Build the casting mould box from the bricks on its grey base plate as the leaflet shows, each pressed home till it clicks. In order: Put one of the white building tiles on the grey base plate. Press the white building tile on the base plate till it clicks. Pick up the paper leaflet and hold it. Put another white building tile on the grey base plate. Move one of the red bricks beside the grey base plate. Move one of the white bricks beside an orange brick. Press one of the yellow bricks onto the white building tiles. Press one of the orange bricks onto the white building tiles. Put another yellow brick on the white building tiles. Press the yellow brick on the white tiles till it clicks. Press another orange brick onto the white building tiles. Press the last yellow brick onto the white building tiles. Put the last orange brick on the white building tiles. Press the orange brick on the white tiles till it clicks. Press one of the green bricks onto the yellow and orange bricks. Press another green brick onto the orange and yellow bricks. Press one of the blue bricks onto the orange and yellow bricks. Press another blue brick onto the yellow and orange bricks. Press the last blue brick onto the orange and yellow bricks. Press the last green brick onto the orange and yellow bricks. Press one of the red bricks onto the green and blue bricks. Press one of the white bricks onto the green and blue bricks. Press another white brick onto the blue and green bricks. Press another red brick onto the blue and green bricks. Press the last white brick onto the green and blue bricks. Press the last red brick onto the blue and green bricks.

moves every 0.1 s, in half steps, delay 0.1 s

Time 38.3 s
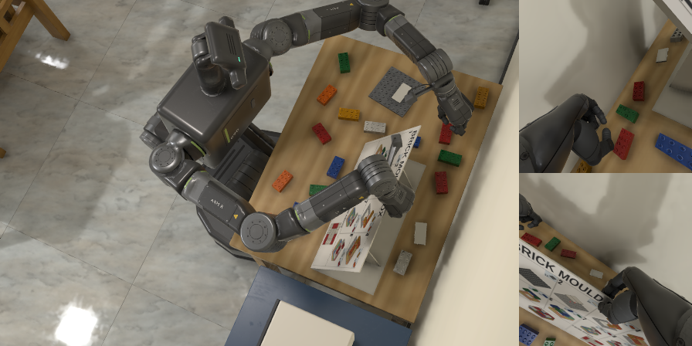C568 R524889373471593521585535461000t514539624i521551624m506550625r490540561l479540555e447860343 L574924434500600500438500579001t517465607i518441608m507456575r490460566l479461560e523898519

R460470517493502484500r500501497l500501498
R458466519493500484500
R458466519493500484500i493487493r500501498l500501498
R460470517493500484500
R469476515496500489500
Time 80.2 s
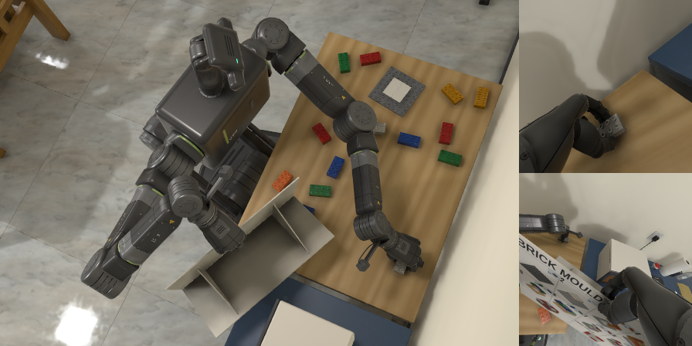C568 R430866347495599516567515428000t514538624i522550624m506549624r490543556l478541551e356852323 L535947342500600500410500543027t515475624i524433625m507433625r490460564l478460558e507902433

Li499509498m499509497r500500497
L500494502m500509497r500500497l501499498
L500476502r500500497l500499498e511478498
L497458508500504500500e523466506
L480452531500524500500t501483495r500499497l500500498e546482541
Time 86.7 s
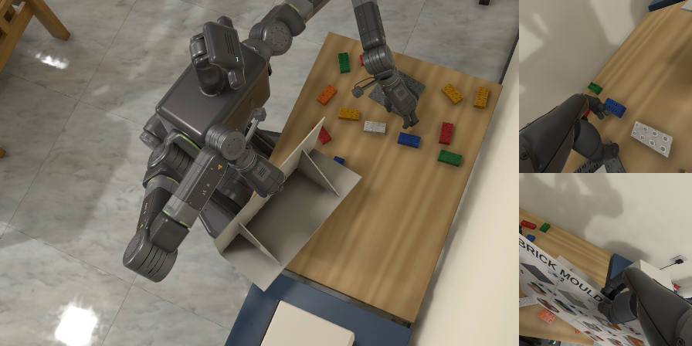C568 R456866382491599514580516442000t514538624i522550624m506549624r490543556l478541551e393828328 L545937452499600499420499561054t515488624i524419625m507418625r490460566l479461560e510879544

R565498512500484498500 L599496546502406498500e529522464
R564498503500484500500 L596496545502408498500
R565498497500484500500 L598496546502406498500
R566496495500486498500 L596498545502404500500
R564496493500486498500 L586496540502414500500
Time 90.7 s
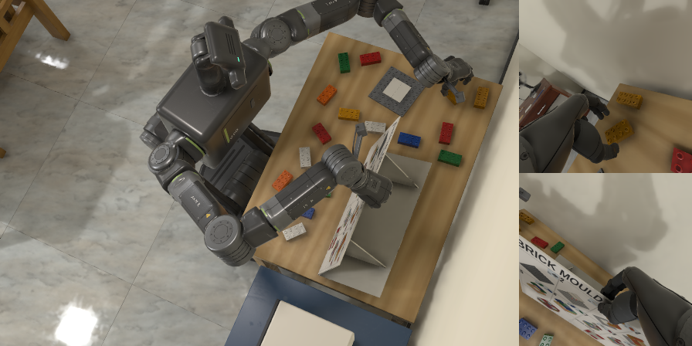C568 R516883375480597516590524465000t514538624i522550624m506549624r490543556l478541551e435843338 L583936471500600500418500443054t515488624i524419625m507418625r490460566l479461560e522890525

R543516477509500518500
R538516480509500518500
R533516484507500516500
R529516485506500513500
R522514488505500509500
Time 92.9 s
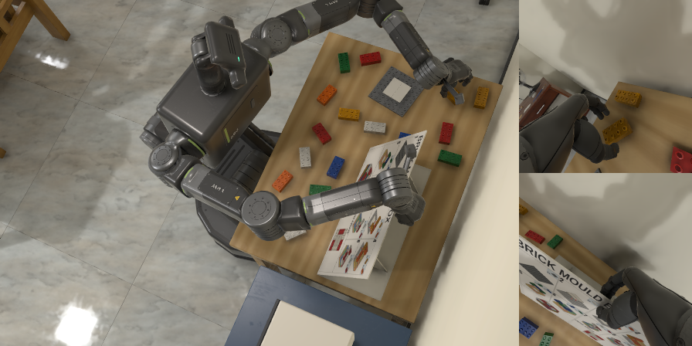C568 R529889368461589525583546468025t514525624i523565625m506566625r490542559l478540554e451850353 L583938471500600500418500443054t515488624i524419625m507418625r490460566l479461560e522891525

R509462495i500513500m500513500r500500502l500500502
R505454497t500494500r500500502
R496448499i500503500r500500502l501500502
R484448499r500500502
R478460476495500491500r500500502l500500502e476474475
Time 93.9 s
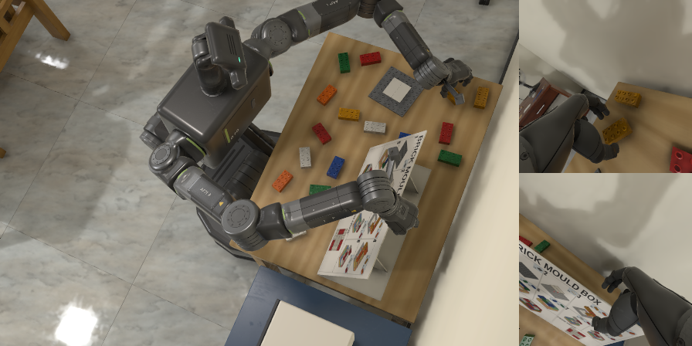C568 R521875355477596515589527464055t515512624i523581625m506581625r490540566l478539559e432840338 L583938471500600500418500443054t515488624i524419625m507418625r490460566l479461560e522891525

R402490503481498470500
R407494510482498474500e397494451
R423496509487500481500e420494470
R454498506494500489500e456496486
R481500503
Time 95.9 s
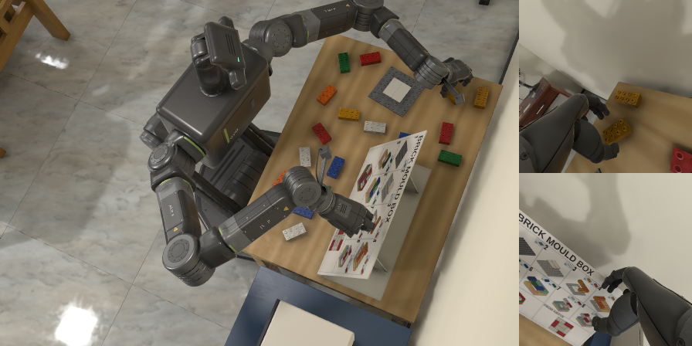C568 R500873355500600500593500462055t515512624i523581625m506581625r490540566l478539559e409839326 L583938471500600500418500443054t515488624i524419625m507418625r490460566l479461560e518907520

Le485554471
Le486544473
hold
hold
hold
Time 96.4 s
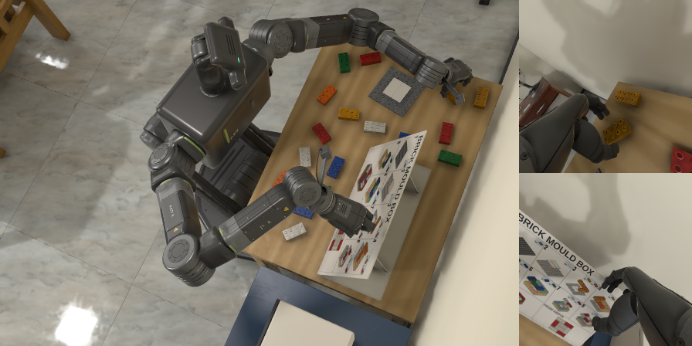C568 R500873355500600500593500462055t515512624i523581625m506581625r490540566l478539559e409839326 L583938471500600500418500443054t515488624i524419625m507418625r490460566l479461560e516915516

L495518503t500497500i500503500m500503500
L493536507t500491500i500509500m500509500
L493538507t500488500i500512500m500512500
L497524504t500489500i500512500m500512500
L498512502t500490500i500512500m500513500
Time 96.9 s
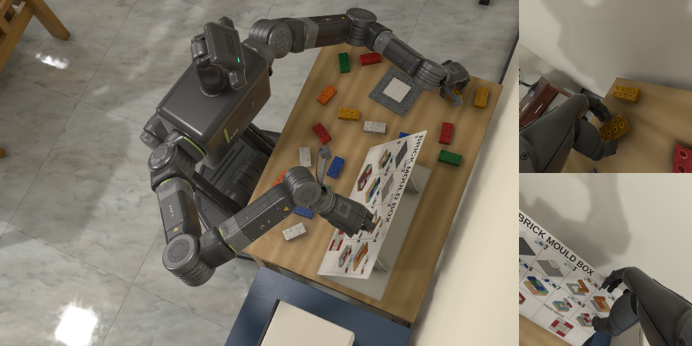C568 R500873355500600500593500462055t515512624i523581625m506581625r490540566l478539559e409839326 L582945472500600500418500443034t515478624i524429626m507429626r490460566l479461560e513918517

Lt500491500i500506500m500506500
L496500499t500494498i499503499m499503498
Lt502480493i498509496m499509495r500500498l500500498
Lt503468487i497516494m499515492r500500497l501500497
L498498500t504466486i497517494m499517493r500500497
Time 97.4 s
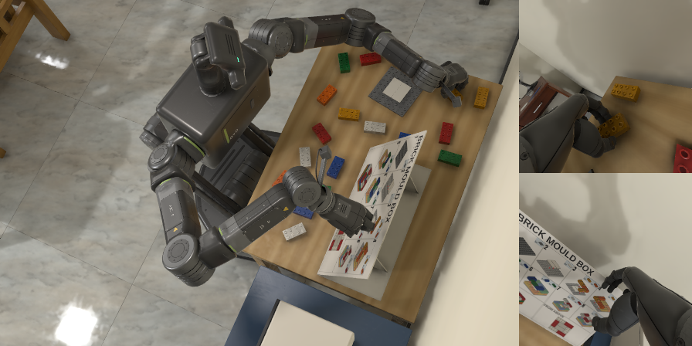C568 R500873355500600500593500462055t515512624i523581625m506581625r490540566l478539559e409839326 L583946472500600500418500443026t515475624i524433625m506433625r490460564l479461559e513918517

Lt504465486i498518494m499517493r500500497l501499497
L498492500r500500497
L498476500r500500497l500500498
L494460501500504500500r500500497l500500498
L479452504500528500500
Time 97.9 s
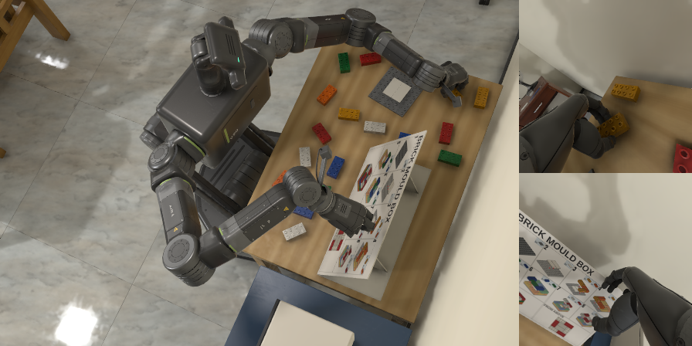C568 R500873355500600500593500462055t515512624i523581625m506581625r490540566l478539559e409839326 L583944472500600500418500443025t515474624i524434625m506433625r490460560l479460554e514917517

L462458507500554500500i497518494r500499498l500499498
L447472513500574500500
L441486514498584500500
L437494511498588500500r499499499l500499499e438458599
L437496509500588500500e431480577
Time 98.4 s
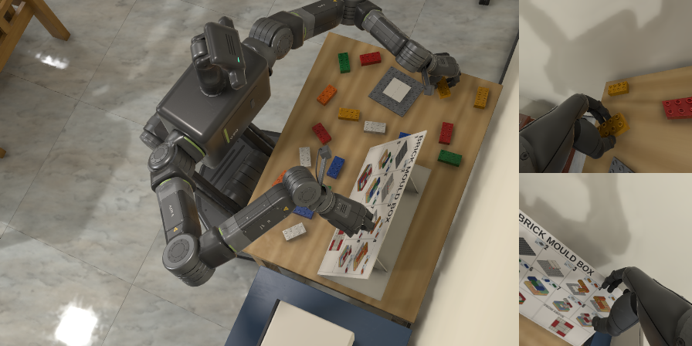C568 R500873355500600500593500462055t515512624i523581625m506581625r490540566l478539559e409839326 L572937475500600500400500495025t515474624i524434625m506433625r491459557l479459552e503907540

L439500512500588500500e429500558
L443504512498584500500r500499499l500499499
L456514510498564500500
L473520505500540500500
L487516502500518500500
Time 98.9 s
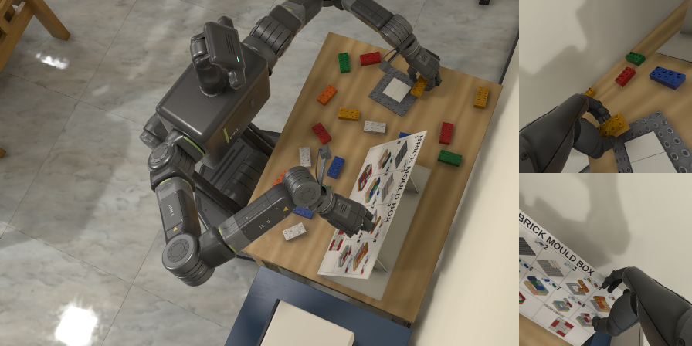C568 R500873355500600500593500462055t515512624i523581625m506581625r490540566l478539559e409839326 L558939477501600499419501558025t515474624i524434625m506433625r490458556l478458551e489908550

hold
L498500500500500502500
hold
hold
L500506500
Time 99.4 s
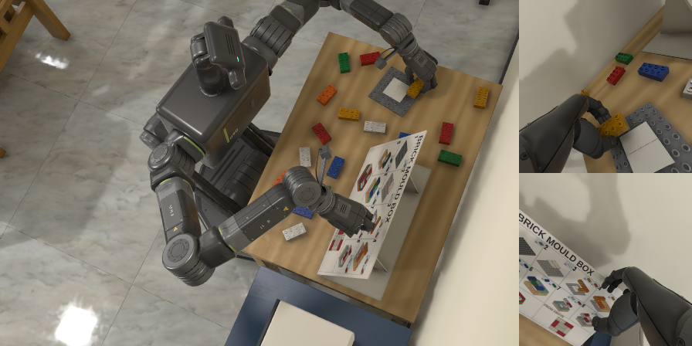C568 R500873355500600500593500462055t515512624i523581625m506581625r490540566l478539559e409839326 L558941477500600499422500562025t515474624i524434625m506433625r490458556l478458551e489909550

L500514500498500500500
L498516500
L496510499
L498504500
hold
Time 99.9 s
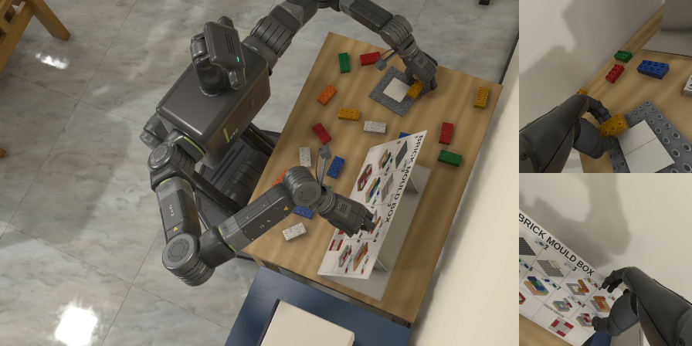C568 R500873355500600500593500462055t515512624i523581625m506581625r490540566l478539559e409839326 L558944477500600498422501562025t515474624i524434625m506433625r490458556l478458551e487910550

hold
L498508500
L496516499
L496522499
L496526499
L496528499504500501500
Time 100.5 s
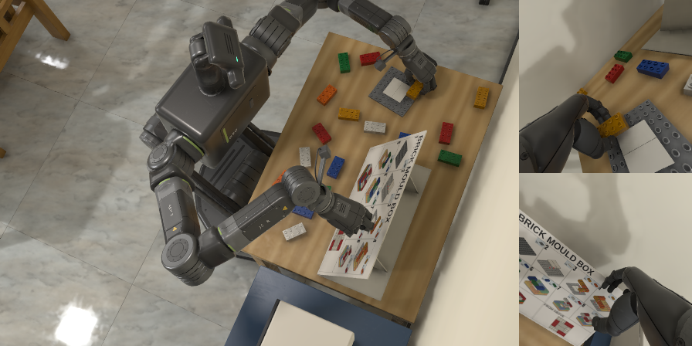C568 R500873355500600500593500462055t515512624i523581625m506581625r490540566l478539559e409839326 L558945477501600498422502562025t515474624i524434625m506433625r490458556l478458551e487911550

L496528499
L494528499504500499500
L494526499504500501500
L496516501501500504500
L498506502497500508500
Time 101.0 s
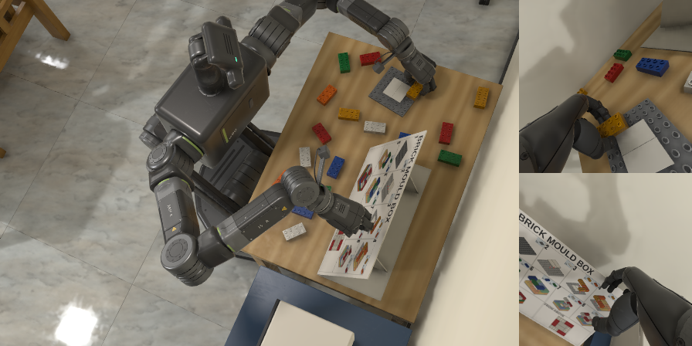C568 R500873355500600500593500462055t515512624i523581625m506581625r490540566l478539559e409839326 L558945477503600501422502562025t515474624i524434625m506434625r490458556l478458551e487911550

L498504502
L498506502
hold
hold
hold
L498502500t502482495i499509498m500509497
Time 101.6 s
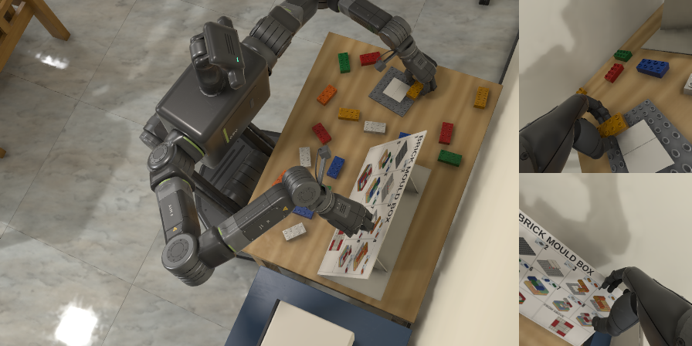C568 R500873355500600500593500462055t515512624i523581625m506581625r490540566l478539559e409839326 L558945477500600498422501562025t515474624i524434625m506434625r490458556l478458551e487911550

L498500500504500501500t500499500i500501500m500501500
Lt500501500i500499500m500499500
Lt500501500i500499500m500499500
Lt500501500i500498500m500498500
L498498500t500502500i500497500m500498500
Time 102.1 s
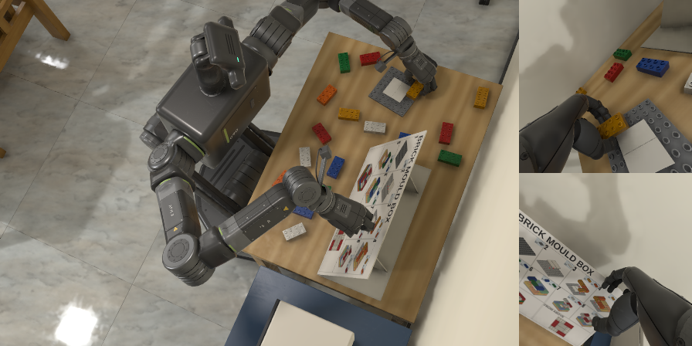C568 R500873355500600500593500462055t515512624i523581625m506581625r490540566l478539559e409839326 L558945477500600500422500562030t515477624i524431625m506431625r490458556l478458551e487910550

Lt500508500i500491500m500491500r500500503l501502502
L498494498t500512500i500488500m500488500r500501504l500501503
L498484498t500509500i500491500r500503504l501502506
L496472499500502500500r500501505l500501504
L492460501500506500500t500501500r500501505
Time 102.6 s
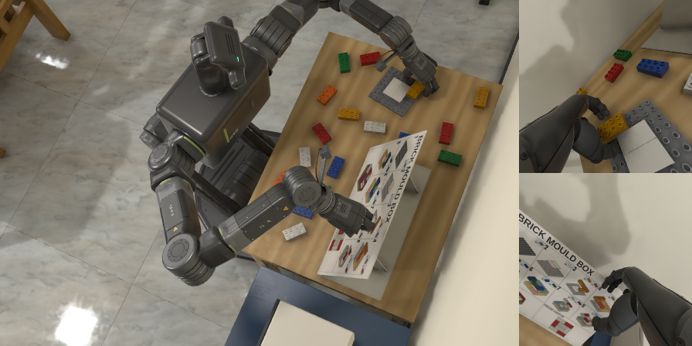C568 R500873355500600500593500462055t515512624i523581625m506581625r490540566l478539559e409839326 L558942477500600500422500562054t515488624i524419625m506419625r490460561l479460556e488909550

L485458503500512500500r500500504l500500502
L477472506500520500500
L472486507500522500500l500500502
L479496504500516500500r500500501
Ll501500501
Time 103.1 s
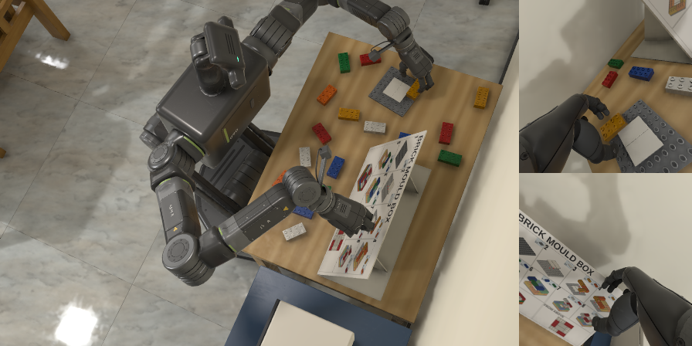C568 R500873355500600500593500462055t515512624i523581625m506581625r490540566l478539559e409839326 L553937478500600500431500573054t515488624i524419625m506418625r490460566l478460559e486909551

hold
Ll501501501
hold
R498494500 L498494500
R496482501e509510495 L498482500e500490498
R496466501e513512494 L498466498e498478498
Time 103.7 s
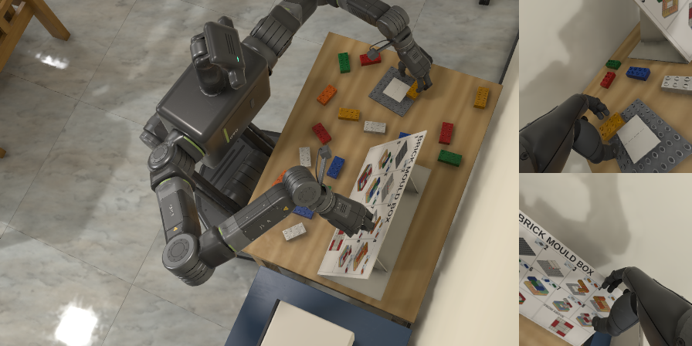C568 R500872355500600500593500462055t515512624i523581625m506581625r490540566l478539559e409839325 L553935478500600500432500573054t515488624i524419625m506418625r490460566l479461560e486908551

R496454499498500498500e513500498 L498454498e498464498
R496446499e512488502 L498446500e498456500
R496438499e513482506 L498438500e502452500
R498446500e511478506 L498442500e500454500
R498452498e509474508 L498450500500500500500e500454502
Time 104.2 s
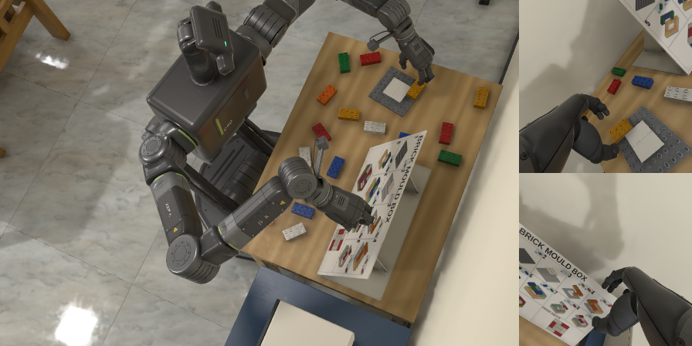C568 R500858355501600499593499462055t515512624i523581625m506581625r490540566l478539559e412837326 L553922478500600500432500573054t515488624i524419625m506418625r490460566l479461560e487897551

R498456498e507476507 L498454500e498456502
R498458498e507476505 L498456498e498456502
R500458500e507474505 L498456498e498456500
R500456498e509474506 L498454498e500454500
R498456498502500500500e511478506 L498454500e500456500
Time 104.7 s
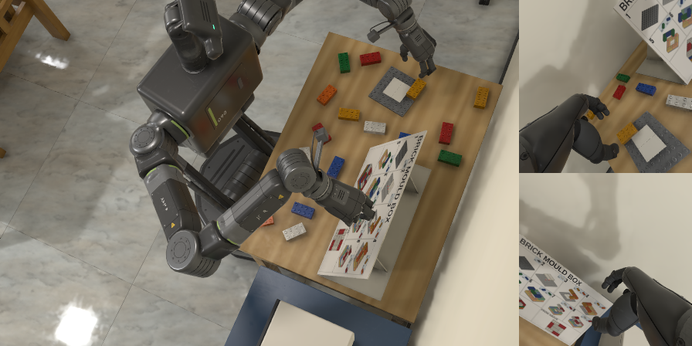C568 R500847355501600499593499462055t515512624i523581625m506581625r490540566l478539559e414830328 L553911478500600500432500573054t515488624i524419625m506418625r490460566l479461560e486886551

R498458498e511482506 L500456500e500458500
R498466498e513486506 L500462500e498462500
R500474498e511492504 L498472498e496466497
R498488498e513504504
Re508510501
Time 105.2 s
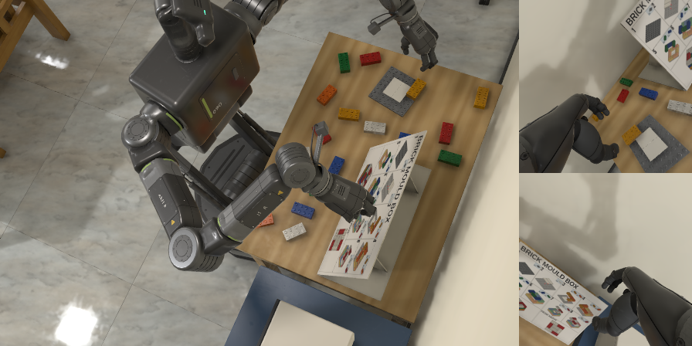C568 R500839355501600500593499462055t515512624i523581625m506581625r490540566l478539559e416828329 L553903478500600500432500573054t515488624i524419625m506418625r490460566l479461560e486877550

R496500499500500502500e506508503 Le500502500
hold
hold
R498492500
B499501498
